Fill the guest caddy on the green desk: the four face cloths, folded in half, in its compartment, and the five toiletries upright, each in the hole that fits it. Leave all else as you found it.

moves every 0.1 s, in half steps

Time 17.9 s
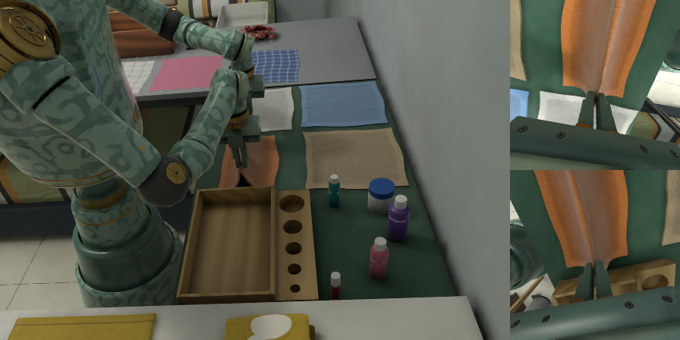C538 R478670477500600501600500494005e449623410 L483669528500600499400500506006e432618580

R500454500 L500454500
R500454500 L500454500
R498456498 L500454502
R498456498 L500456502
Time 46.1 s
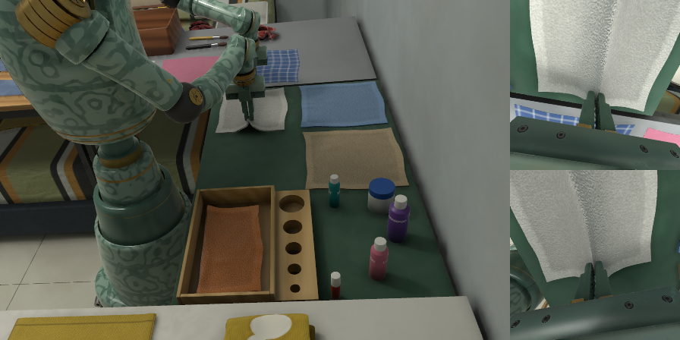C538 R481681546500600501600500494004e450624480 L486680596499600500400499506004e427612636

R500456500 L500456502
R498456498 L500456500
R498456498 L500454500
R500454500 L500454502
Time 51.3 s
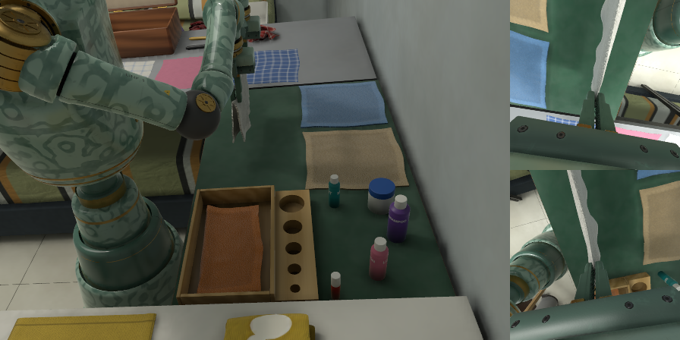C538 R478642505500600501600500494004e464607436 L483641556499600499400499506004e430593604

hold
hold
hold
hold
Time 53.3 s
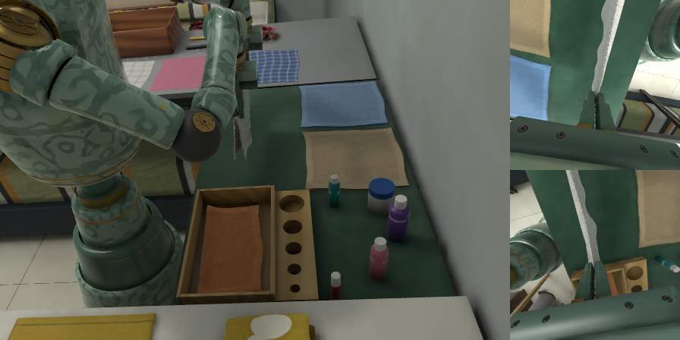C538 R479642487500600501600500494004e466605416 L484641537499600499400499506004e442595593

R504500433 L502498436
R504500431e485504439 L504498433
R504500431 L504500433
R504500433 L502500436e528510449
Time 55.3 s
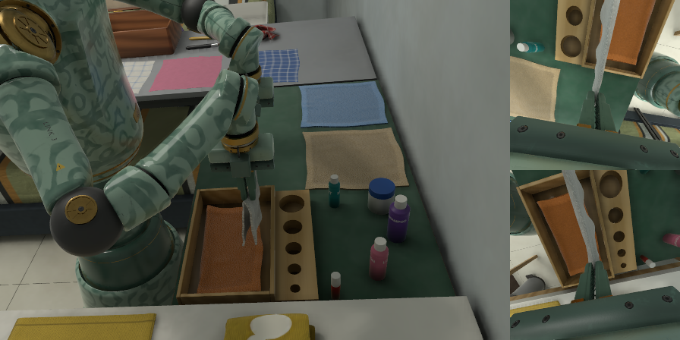C538 R485643415500600502600500494004e435598363 L488641465499600500400499506004e461594531

R504500433498500498500 L504498433
R504500435 L504500435
R503500446 L503500448
R503498462 L503498464
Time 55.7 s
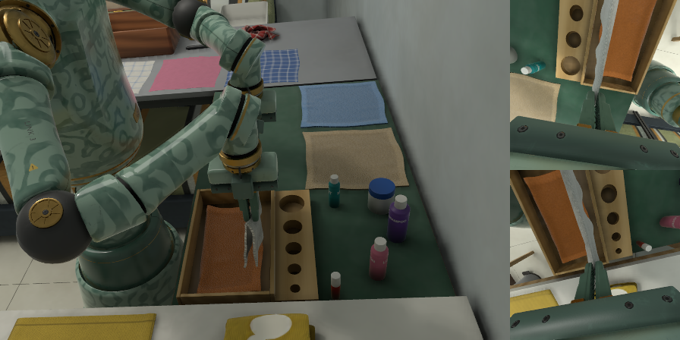C538 R486643403500600501600500494004e428594357 L489641453498600500400498506004e458591517

R500498480 L503498484
hold
L500500502
hold
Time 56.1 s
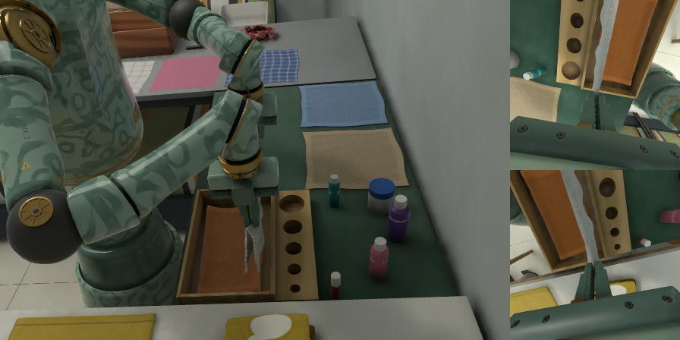C538 R486643399500600501600500494004e427593356 L489641449499600499400499506004e457590514

hold
hold
hold
hold
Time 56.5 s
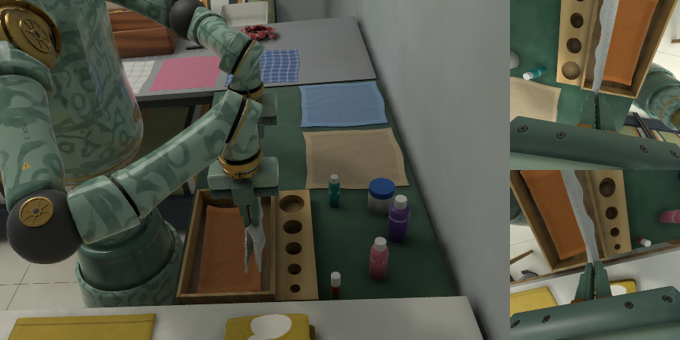C538 R486643399500600501600500494004e427593356 L489641449499600499400499506004e457590514

hold
hold
R500504500 L500506502
R500510500 L500514502
R498518500 L500522500
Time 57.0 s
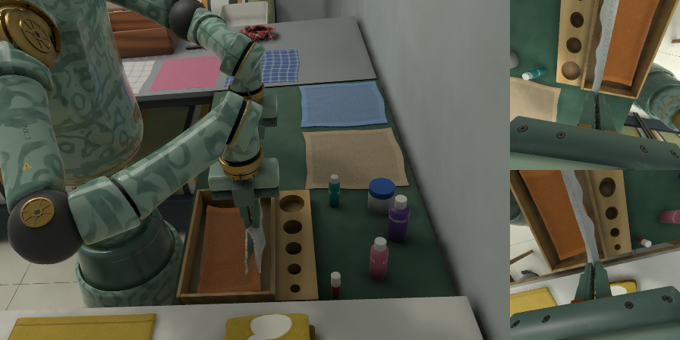C538 R486644399500600501600500494004e427593357 L489642449499600499400499506004e457591514

R498522500 L500526500
R498526500 L498530500
R498526500 L498530500
R498526500 L498530500
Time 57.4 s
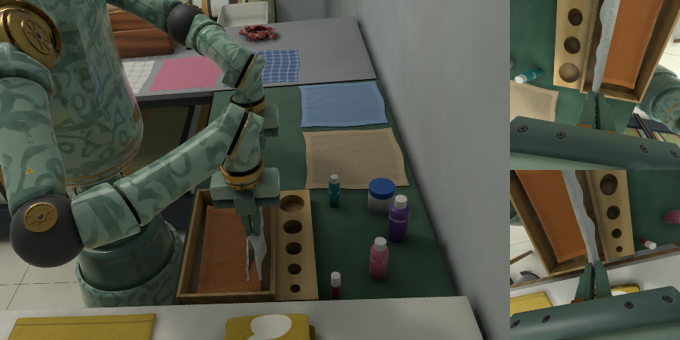C538 R486650399500600501600500494004e426596358 L489649449499600500400499506004e455593513

R496526500e493520507 L498530500
R494528501 L494530501
R492530499 L492530501
R490528501 L488528501
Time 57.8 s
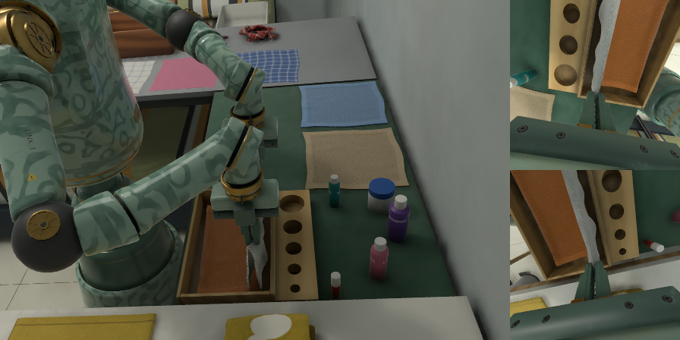C538 R485656399500600501600500494004e424600359 L488655449499600500400499506004e454596513

R486526501 L486524501
R482522502 L482522502
R478520502 L478522502
R476520502 L476520502
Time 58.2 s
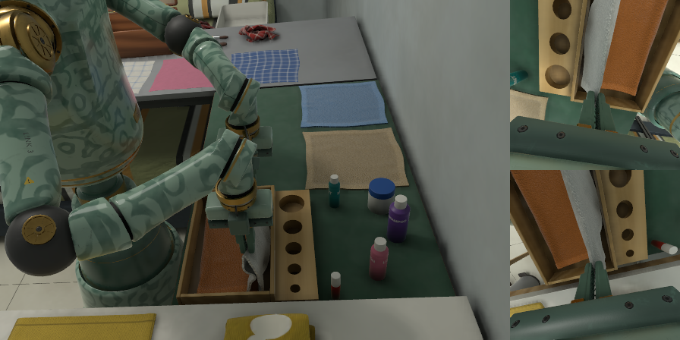C538 R482660399500600501600500494004e421601358 L485660449499600500400499506004e452600514

R474520502 L474520502
R476520502 L474520502
R478520500 L474520502
R478520500 L476520502
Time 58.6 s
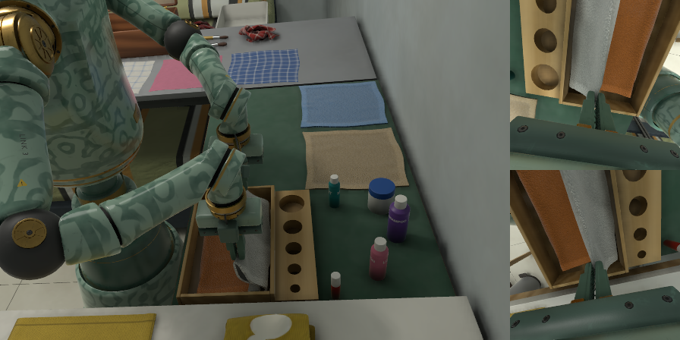C538 R477666400500600501600500494004e418601358 L479665450499600500400499506004e451604516

R476520502 L478520502
R476522502 L476520502
R478522502e482508502 L476520502
R478520500e482508502 L478520502
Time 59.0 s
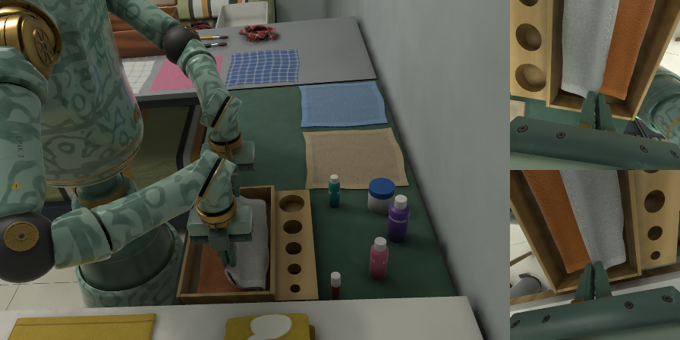C538 R472670400500600501600500494004e414602357 L475670450499600500400499506004e449607517

R478520500 L478522502
R476522502 L478520502
R478522502 L476520502
R478520502 L476522502
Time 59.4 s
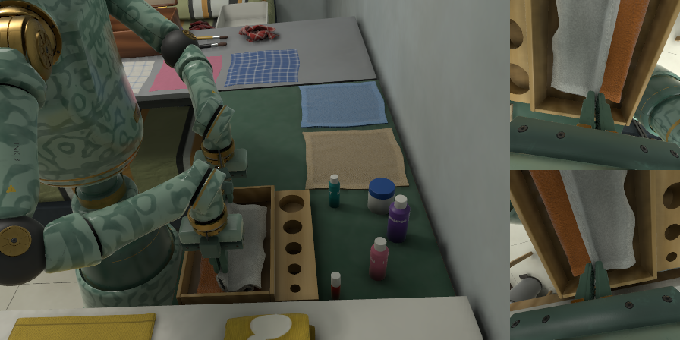C538 R467675400500600501600500494004e411603357 L470674450499600500400499506004e447610518

R478520502 L476520502
R476520502 L476520502
R476520502 L476520502
R474518502 L476518502
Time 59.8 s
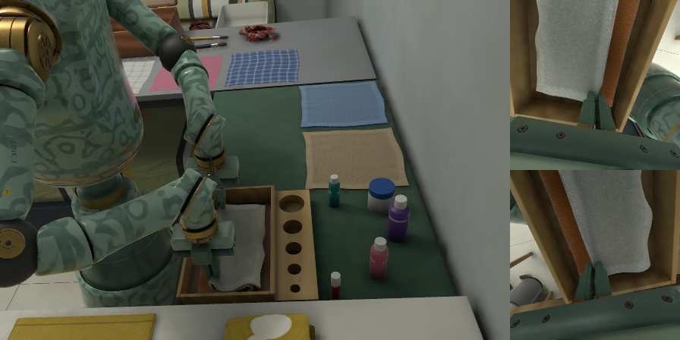C538 R463679401500600501600500494004e408603357 L466679450499600500400499506004e445613519

R474516500 L476514502
R478512500 L478512502
R484508501 L482508502
R492504501
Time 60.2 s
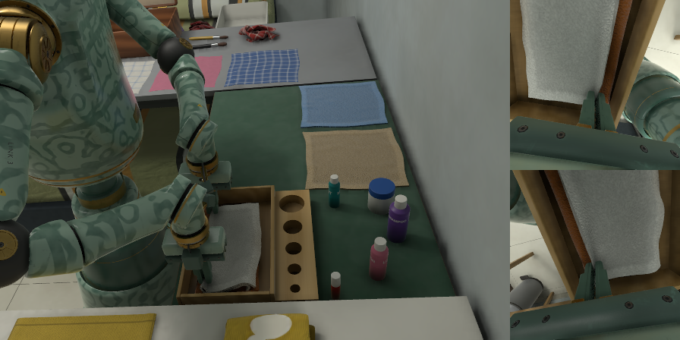C538 R458682401501600501600499494004e405603357 L461682451499600500400499506004e443615520

hold
hold
hold
R504490500 L504490500
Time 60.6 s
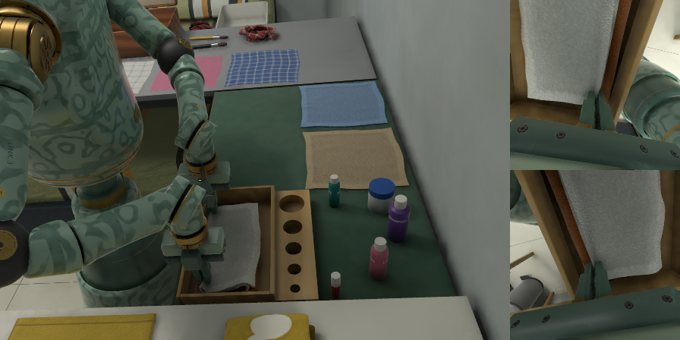C538 R457683401500600501600500494004e405603357 L460682451499600500400499506004e443615520

R512480499 L512482501
R520470498 L520470500
R526462500 L528462500
R530458497 L532458499
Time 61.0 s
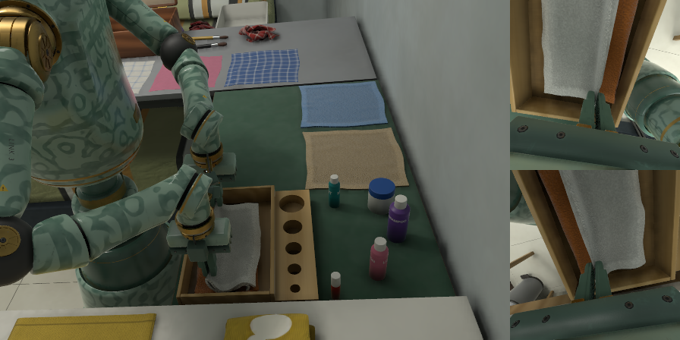C538 R461677401500600501600500494004e408601356 L464676451499600500400499506004e446612520

R530458497 L532460499
R532460497 L532462499
R532460497 L534462499
R532460497 L534462499
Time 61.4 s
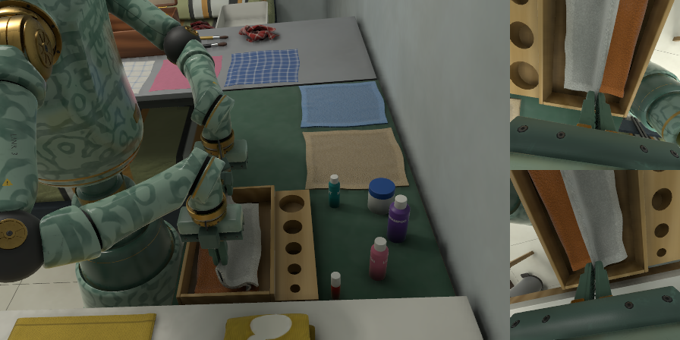C538 R469667400500600501600500494004e413598355 L472667450499600499400499506004e449608519

R532460497e520498504 L532460499
R530460497e518498504 L530460497
R528458498 L530458497
R526458496 L528458498
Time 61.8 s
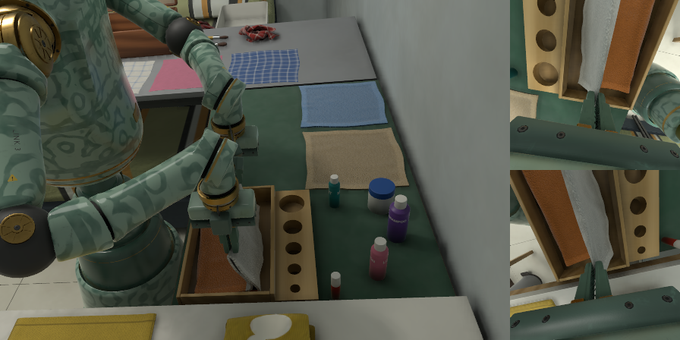C538 R475659399500600501600500494004e417597355 L479658449499600499400499506004e452602517

R526456496 L526456498
R526454496 L526456498
R524454496 L526456498
R524456494 L524456496
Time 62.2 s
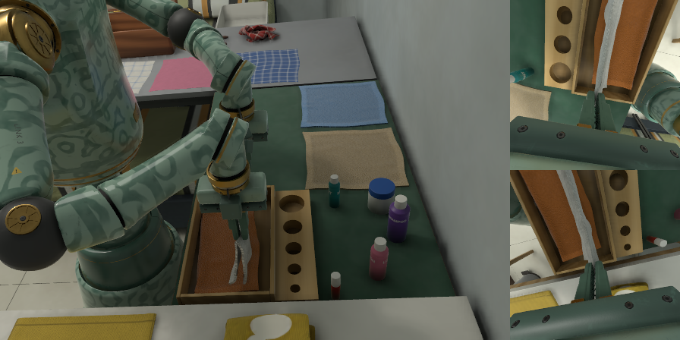C538 R481649399500600501600500494004e422594355 L484649449499600499400499506004e455596515

R521456492 L524456496
R517464492 L520464496
R512474495 L514474497
R506486497 L506486499
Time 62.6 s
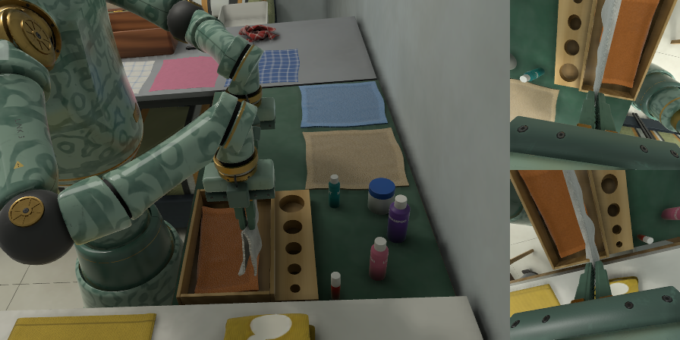C538 R485642397500600501600500494004e425591355 L488642448499600499400499506004e456591513

hold
hold
hold
hold
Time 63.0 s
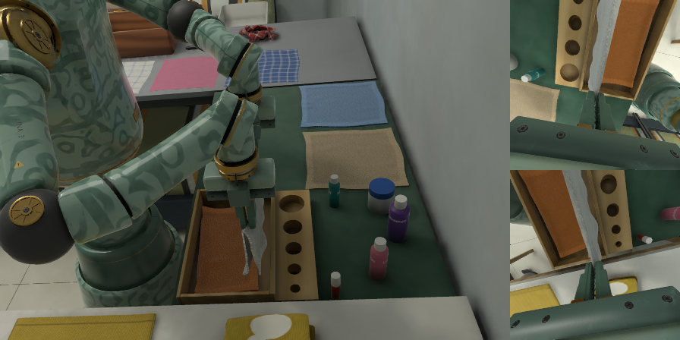C538 R485642397500600501600500494004e425591355 L488642448499600499400499506004e456591513

hold
hold
hold
hold
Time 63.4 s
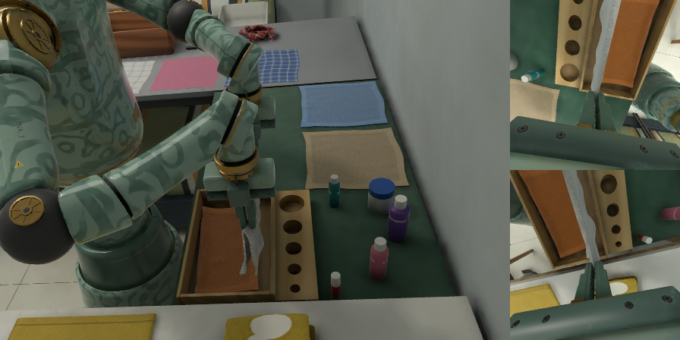C538 R485642397500600501600500494004e425591355 L488642448499600499400499506004e456591513

B503500500
B509500500
B516500500
B521500500
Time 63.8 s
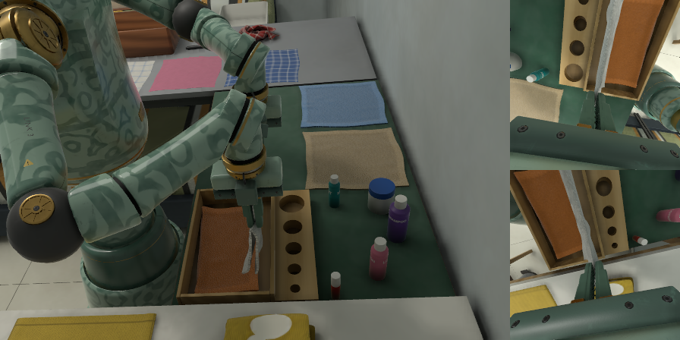C538 R489642398501600501600500494004e429591355 L492642448499600499400499506004e460591513

B523500500
B522500500
B518500500
B512500500
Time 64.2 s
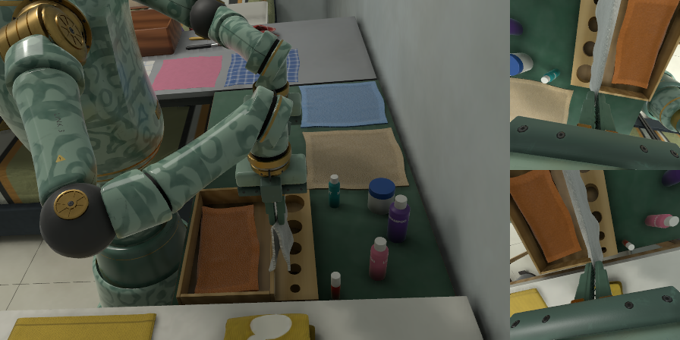C538 R498642398500600501600500494004e438591356 L501642449499600499400499506004e468591514

hold
hold
hold
hold
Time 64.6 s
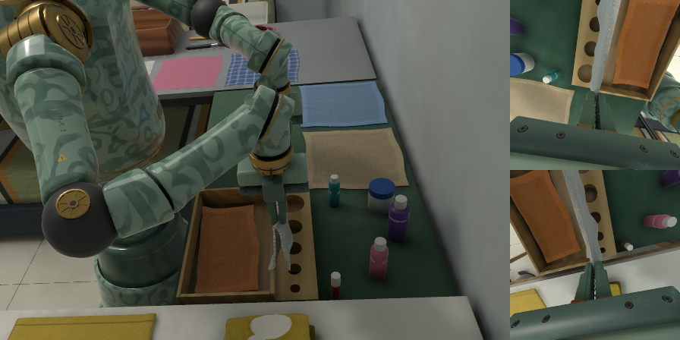C538 R498642398501600501600500494004e439591356 L501642449499600499400499506004e470591514

hold
hold
hold
hold
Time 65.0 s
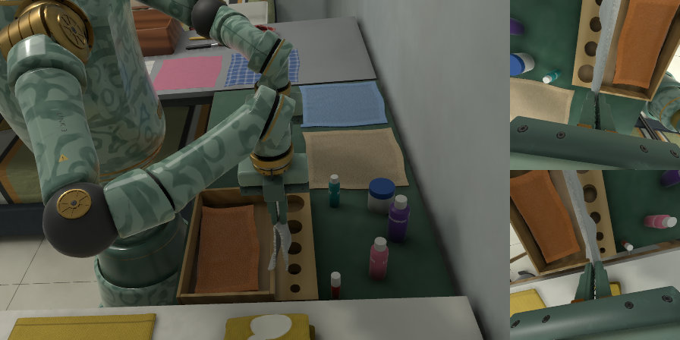C538 R498642399500600501600500494004e439591356 L502642449499600499400499506004e470591514

hold
hold
hold
hold
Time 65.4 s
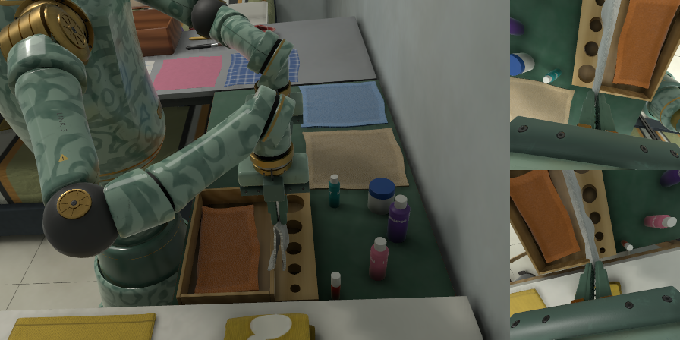C538 R498642399500600501600500494004e439591356 L502642449499600499400499506004e470591514

hold
hold
hold
hold
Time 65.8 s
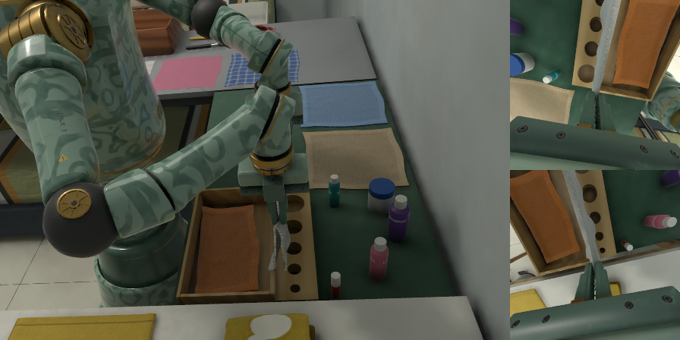C538 R498642399500600501600500494004e439591356 L502642449499600499400499506004e470591514

hold
hold
hold
hold
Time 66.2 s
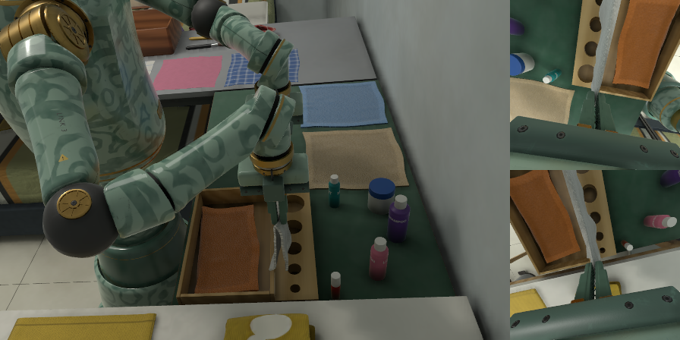C538 R498642399500600501600500494004e439591356 L502642449499600499400499506004e470591514

hold
hold
hold
hold
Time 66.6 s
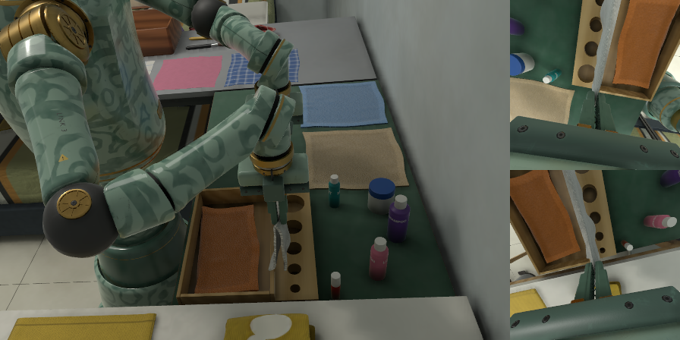C538 R498642399500600501600500494004e439591356 L502642449499600499400499506004e470591514

hold
hold
R506502499 L500502500
R514506499 L500506500
R520514498 L502514500
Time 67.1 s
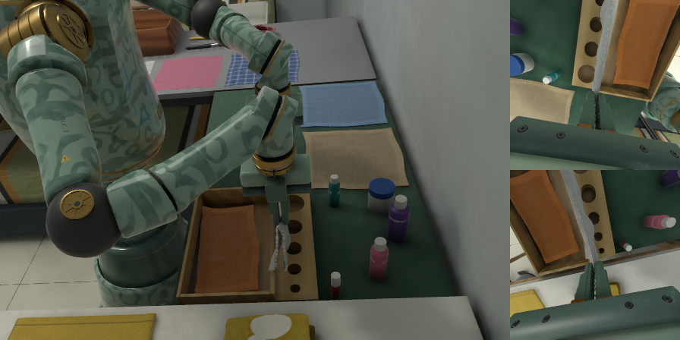C538 R499643398500600501600500494004e440592357 L502642449499600499400499506004e470591514

R522518496 L502520500
R514524497 L498526498e498502498
R504528500 L498528500e500500502
R496528500 L496528502e498506502
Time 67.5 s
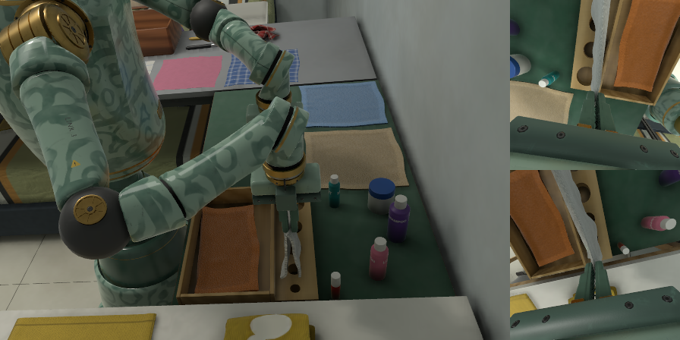C538 R503648398500600501600500494004e441596359 L502648448499600499400499506004e469591513

R492526501 L494526503e496510502
R486518499 L490520503
R478512500 L488512501
R470506501 L484506501
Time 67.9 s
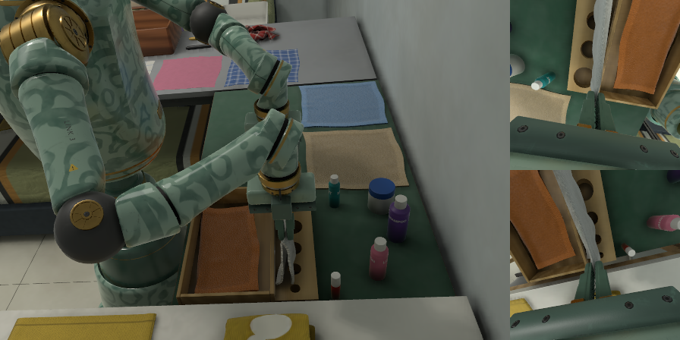C538 R500653398500600501600500494004e438597359 L500652448499600499400499506004e468594513

R464504501 L480506502
R464506503 L478506504
R466508503 L478506504
R468508503 L476508502
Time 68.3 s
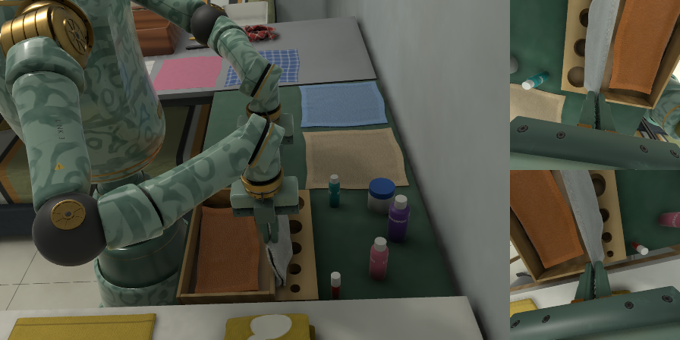C538 R493654399501600501600499494004e434594356 L496654449499600499400499506004e468596516

R470510503 L472512502
R470512501 L470512503
R470514503e481494494 L470512503
R472514502e482498496 L470514503
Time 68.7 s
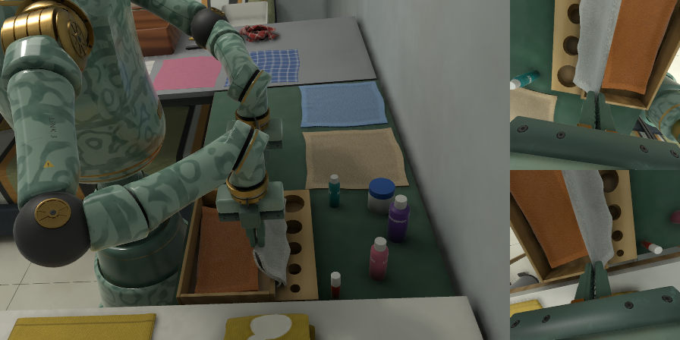C538 R487657399500600501600500494004e430592354 L491656449499600499400499506004e468599518

R472514502 L470514503
R472514502 L470514503
R472516500 L472514502
R472516502 L472516502
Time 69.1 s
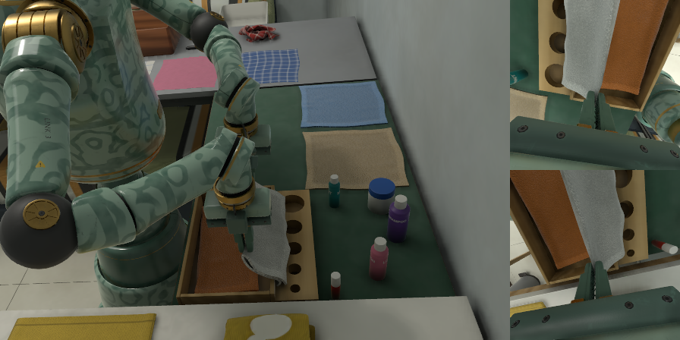C538 R481660399500600501600500494004e427591353 L484660450499600500400499506004e466602520

R474516502 L472516502
R474518502 L472516502
R474518502 L474516502
R474518500 L474518502
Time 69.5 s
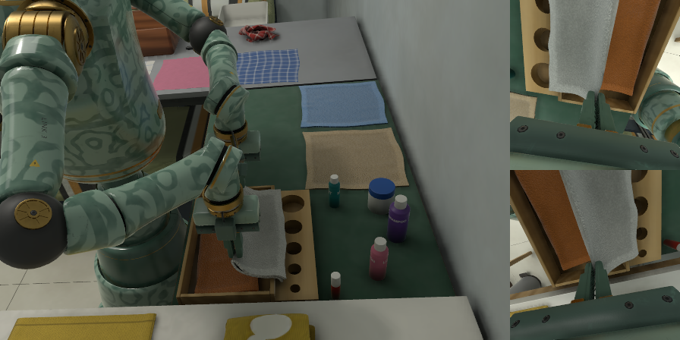C538 R476664400500600501600500494004e424589352 L479663450499600500400499506004e465605521

R474518500 L474518502
R476520502 L476520502
R476520502 L476520502
R478522502 L476520502
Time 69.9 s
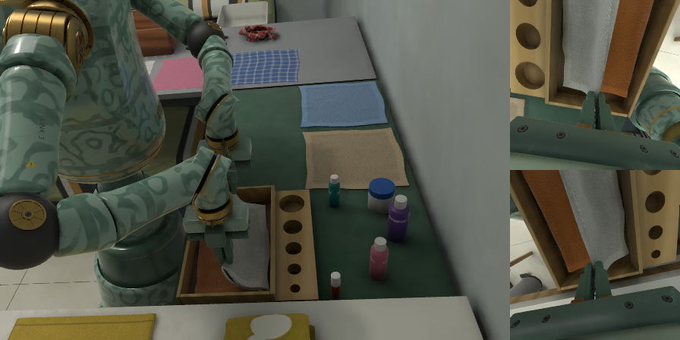C538 R470669400500600501600500494004e422589352 L473668450499600500400499506004e463608521

R478522502 L476522502
R478522502 L478522502
R478522502 L478522502
R478522502 L478522502
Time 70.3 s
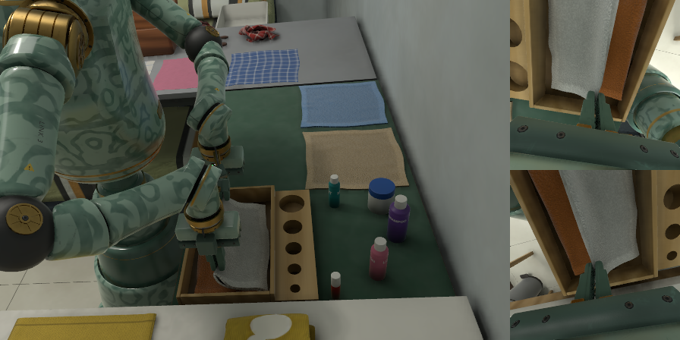C538 R466674400500600501600500494004e419590352 L468673450499600500400499506004e461611522

R478522502 L478522500498500500500
R478524500 L480522500
R480524500e482512504 L478522502
R478522502 L478522502
